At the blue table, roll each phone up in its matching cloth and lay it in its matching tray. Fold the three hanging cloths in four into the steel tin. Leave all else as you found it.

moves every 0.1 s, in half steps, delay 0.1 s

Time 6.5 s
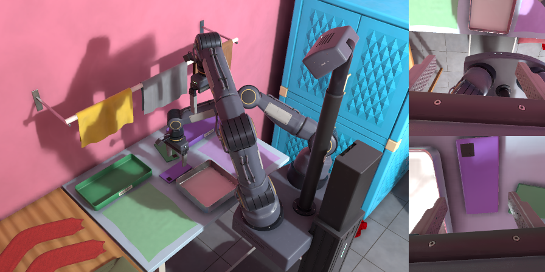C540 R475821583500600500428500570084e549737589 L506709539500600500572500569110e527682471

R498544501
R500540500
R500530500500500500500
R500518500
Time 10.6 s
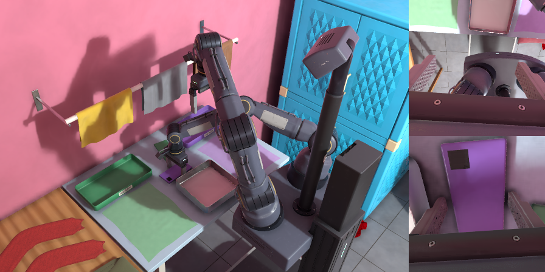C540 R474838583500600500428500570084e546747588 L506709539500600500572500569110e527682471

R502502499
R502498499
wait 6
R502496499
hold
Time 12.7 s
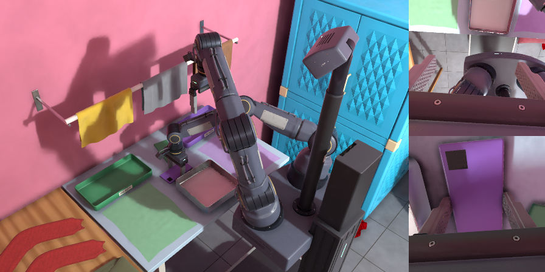C540 R474837583500600500429500570070e546747588 L506709539500600500572500569110e527682471

hold
R502498499500500500494
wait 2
R502490501
R502482501
R501468502
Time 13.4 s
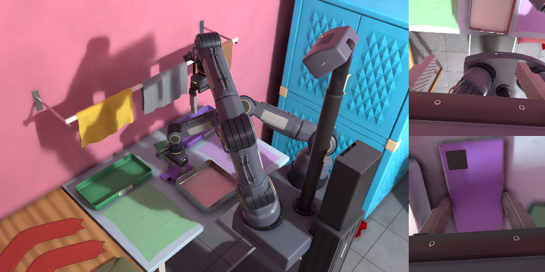C540 R474836584500600500429500570069e546746588 L506709539500600500572500569110e527682471

R502456501
R503448503
R505448503
R507456504
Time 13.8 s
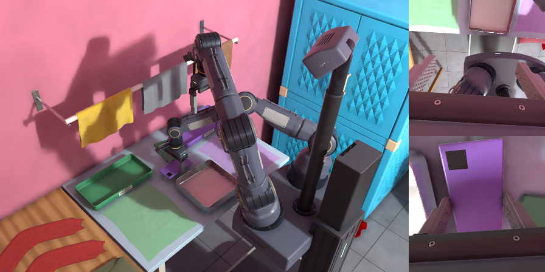C540 R474827584500600500428500570069e548740589 L506709539500600500572500569110e527682471

R513464509
R530472521
R548474533
R568478546
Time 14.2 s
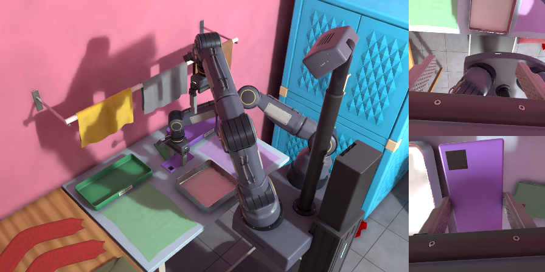C540 R478820587500600501428500570069e553732593 L506709539500600500572500569110e527682471

R580482553
R585486556
R585490554
R584496552
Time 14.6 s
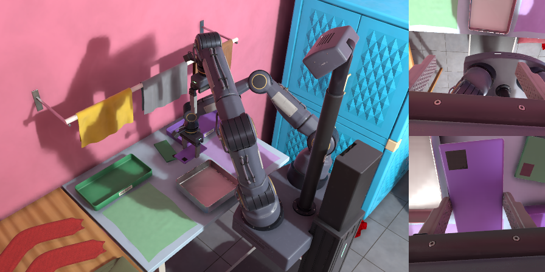C540 R495817599500600500428499570069e566721604 L506709539500600500572500569110e527682471

R581500549
R583504546e560480540
R587508547e564482539
R587512547498502501500e560482532
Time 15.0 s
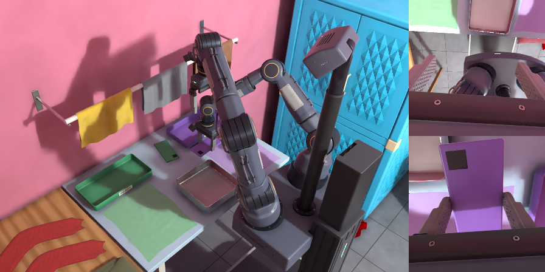C540 R513818609500600500428500570069e580715612 L506709539500600500572500569110e527682471

R585516546e557486526
R577518542500502500500
R567518534
R553520527
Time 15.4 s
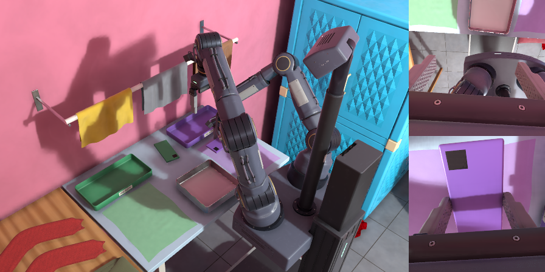C540 R530822619499600500429500571069e591712617 L506709539500600500572500569110e527682471

R541524520
R529528515
R521532511
R517534508
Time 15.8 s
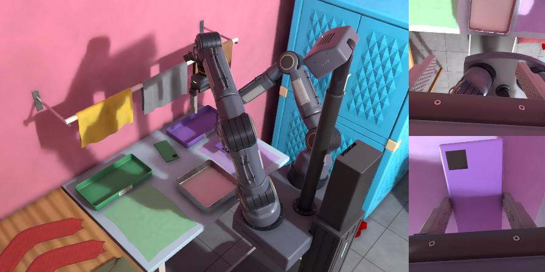C540 R538828624499600500429500571069e593714620 L506709539500600500572500569110e527682471

R511530503500502500500
R506522500
R502514499
hold
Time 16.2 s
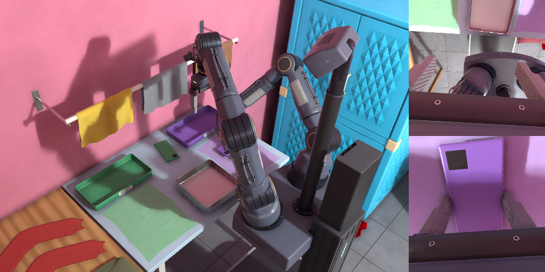C540 R540835625500600500430500572069e592717621 L506709539500600500572500569110e527682471

hold
hold
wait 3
R499498498
hold
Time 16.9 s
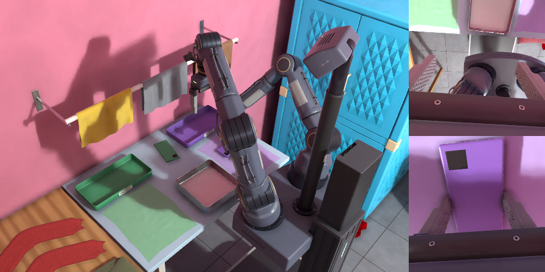C540 R540835625500600500430500571069e592717621 L506709539500600500572500569110e527682471

hold
hold
R502500499
R502502499
R502504499
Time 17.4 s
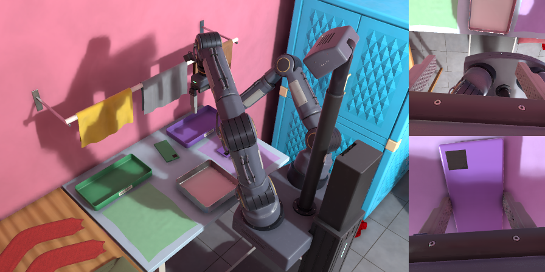C540 R540836625500600500430500571069e591718621 L506709539500600500572500569110e527682471

R501504498
R501502498
hold
R502500499
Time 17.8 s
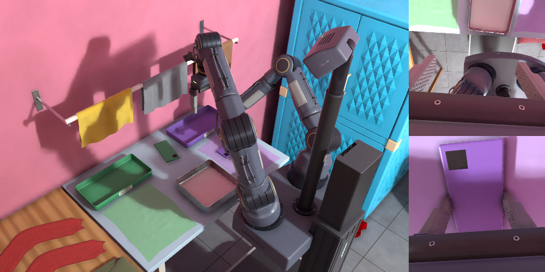C540 R540837624500600500430500571069e591718621 L506709539500600500572500569110e527682471

R500502500
R500502500
R501502498
R502498499
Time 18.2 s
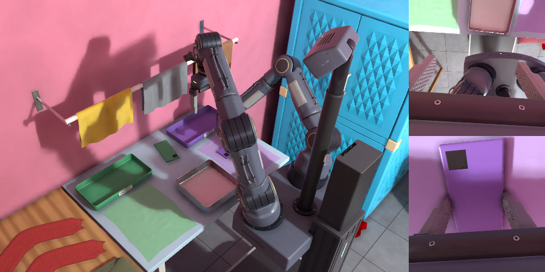C540 R540837625500600500430500572069e591719621 L506709539500600500572500569110e527682471

hold
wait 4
R501498498500500500510
hold
hold
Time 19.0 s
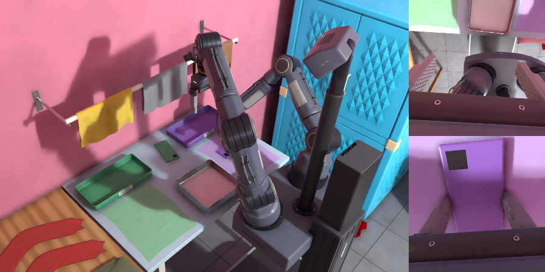C540 R540837625500600500430500571069e591719621 L506709539500600500572500569110e527682471

hold
hold
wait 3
R500496500 L502508501500504500500
R500492500 L502518506500508500491
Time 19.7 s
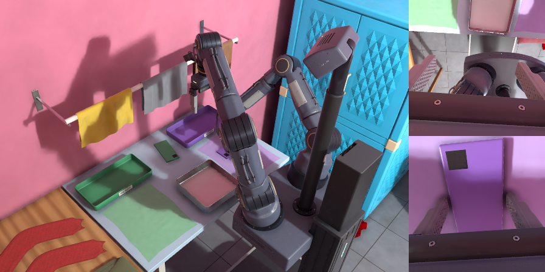C540 R540837625500600500430500571079e591718621 L506709539500600500573500569110e527682471

R499486498 L499536513500514500500
R501480498 L501552520500522500481
R501478498 L501566527500528500500
R502478499 L500574533501530502494
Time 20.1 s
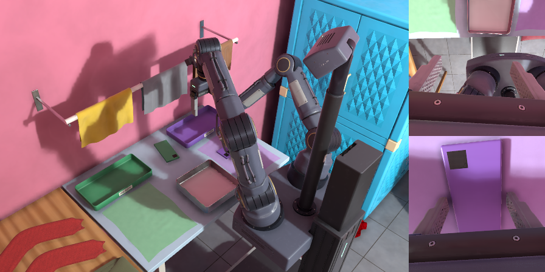C540 R540834624500600500430500572079e592716620 L506718543500600500581500558091e527682471

R500480500 L501578537501532502500
R501484502 L504574538502532499493
R502486501 L504572540502532499500
R502486501 L505574542500534500494
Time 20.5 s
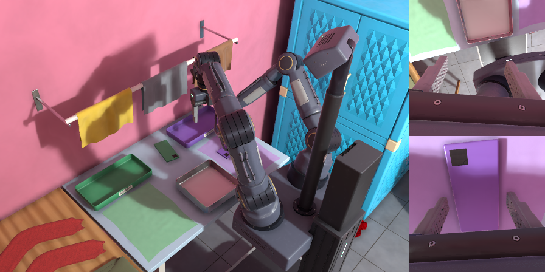C540 R540830625500600500430500571079e594714620 L506735551500600500593500537078e525682477

R503486503 L507574544500534500500
R502486506 L508574547502532499494
R502488508 L508572547502532499500
R504488507 L508574547501534502494
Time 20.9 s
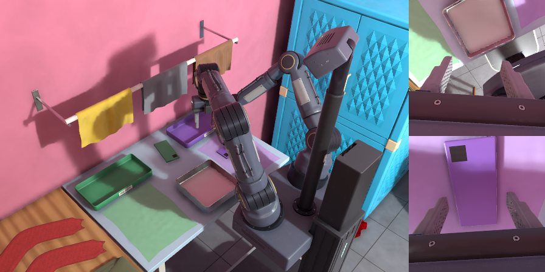C540 R540827626500600500430500571079e595713620 L507752561500600500599500513066e522682487

R504490507 L509572549501532502500
R503492510 L509572549502532499493
R503494510 L506572552502532499500
R503494510500500500496 L506572552502530499495
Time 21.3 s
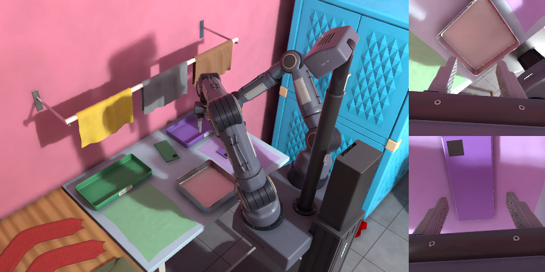C540 R540826628500600500430500571079e597713620 L509768573500600500599500488053e517685501

R503496512 L506572552502530499500
R504498515500500500488 L504574553501532502494
R506500521 L503574559501534502500
R505500528500500500491 L502576564502534499495
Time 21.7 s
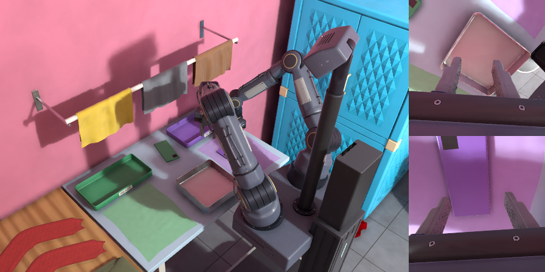C540 R541825631500600500430500571067e598714621 L509785585500600499593500464042e512693517

R505500536 L501580568502536499500
R506500540500500500491 L500580568502536499495
R507500542 L498576565500532500500
R505500544500500500492 L498574563502528501495
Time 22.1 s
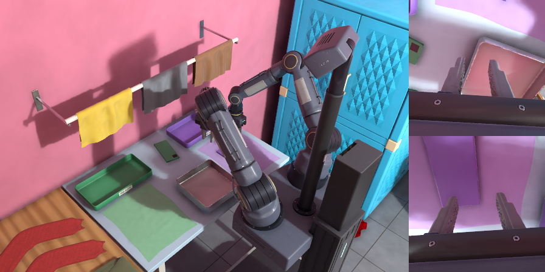C540 R542826640500600499430500571050e600716624 L510803600500600499580499441032e508706535

R505502542 L497570559502524501500
R504504538502500501494 L495566553502516499500
R503506534 L493560545502508499500
R502508531500500500495 L493554535
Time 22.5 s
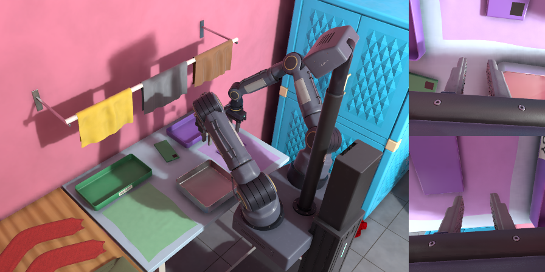C540 R543827649499600500430500571036e601720626 L509818613501600500570499429027e508720547

R501514527 L492550531501500502500
R499520527500500500497 L493548529
R498522523 L494538522
R499520519502500499500 L494530516
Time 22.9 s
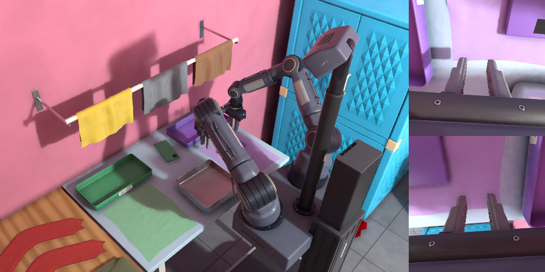C540 R543830656500600499430500571028e600725629 L507830620500600499570499429027e508731554

R499516513 L494520510
R500508506 L497510503
L498502501
hold
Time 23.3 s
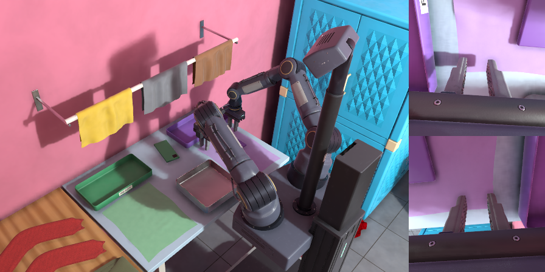C540 R543834658500600500430500571028e599728630 L506834622500600500570500429027e509734555

hold
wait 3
R499498496 L501496496
hold
hold
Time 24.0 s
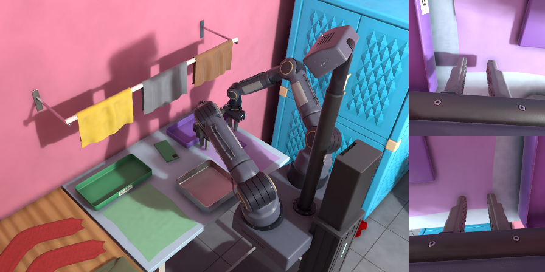C540 R543834658500600500430500571028e599728630 L506833622500600500570500429027e509734555

hold
R499502498 L499502496
R500506500 L497506497
R501510502 L493512498
R501512502 L494514500502500499500
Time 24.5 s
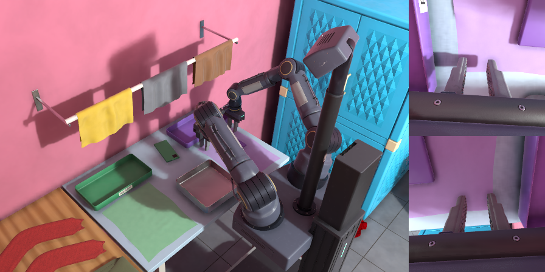C540 R542835658500600500430500571028e598729630 L506834622500600500570500429027e508735555

R500510500 L496512499
R500506500 L498508499
hold
hold
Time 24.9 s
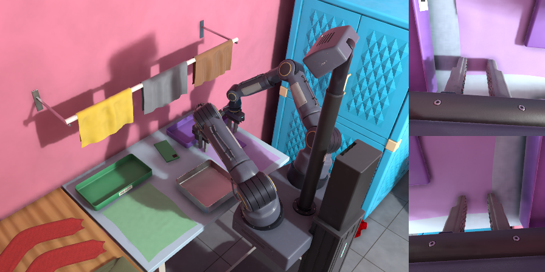C540 R542837659500600500430500571028e598730631 L505837622500600500570500429027e508736556

L499498498500500500497
L499498498500500500496
L499498498500500500509
hold
hold
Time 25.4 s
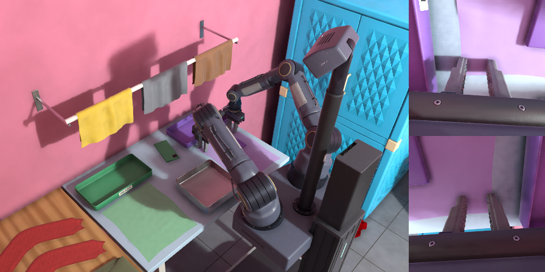C540 R542837659500600500430500571028e598730630 L504837622500600500570500429023e508736556

hold
hold
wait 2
R501500498 L501500498
R501504498 L501504498
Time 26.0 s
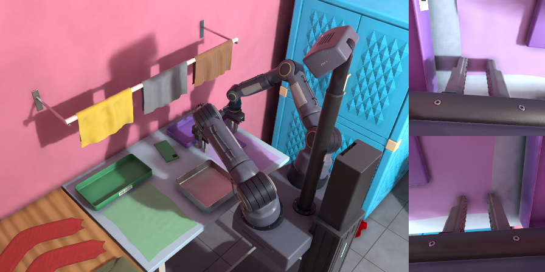C540 R542837659500600500430500571028e598730631 L505837622500600500570500429026e508736556

R501506498 L501506496
R499506498500500500497
R499506498500500500496
R499506498500500500508
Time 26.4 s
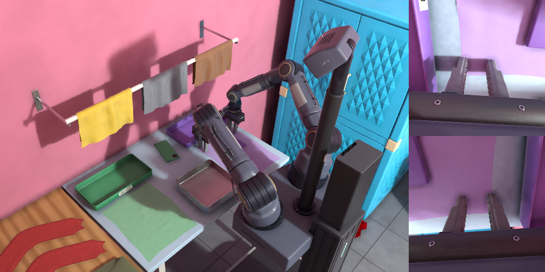C540 R542837659500600500430500571028e598731631 L505837622500600500570500429026e508737556

R501506498500500500505 L501508498500500500495
R501504498 L501506498
hold
hold
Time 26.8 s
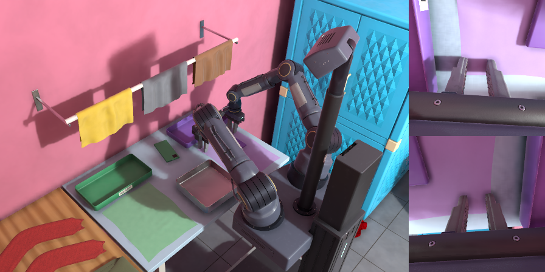C540 R542837659500600500430500571023e598731631 L505837622500600500570500429021e508737556

hold
L499504496
R501504498500500500505 L501504496500500500496
R503504495 L503504495
R505504495500500500504 L503506495500500500495
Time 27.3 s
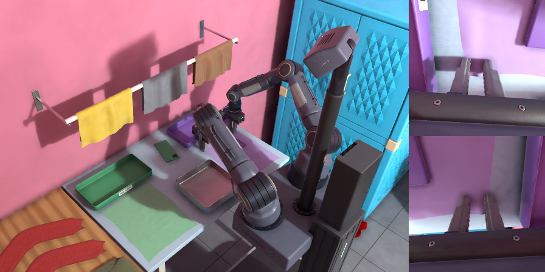C540 R542837659500600500430500571018e598730631 L505837622500600500570500429017e508736556

R504504493 L504504493
R507504494500500500505 L504504493500500500496
R507504494 L504506493
R507504494500500500505 L504506493500500500497
